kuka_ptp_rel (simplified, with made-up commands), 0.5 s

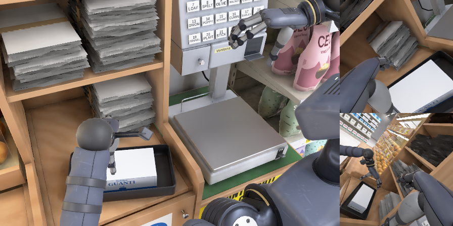R joints 120 34 -54 106 112 -65 23, 333 27 456, 15 46 -87, 27 83 49, 96, tips 15 -10 124, 21 104 125, 4 104 126, -13 105 122, -28 103 103. L joints 135 97 -98 123 99 -79 11, 401 376 204, 12 -5 -99, -93 34 -13, 96, tips 15 23 116, 21 -117 117, 4 -118 118, -13 -118 115, -27 -112 97. Torso joints 597. Camera -171 501 825, 68 -34 -65, -43 -90 3

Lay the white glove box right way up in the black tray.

L: PTP_REL {A1 0.50, A2 0.23, A3 1.13, A4 -0.59, A5 0.90, A6 -1.53, A7 -0.57}
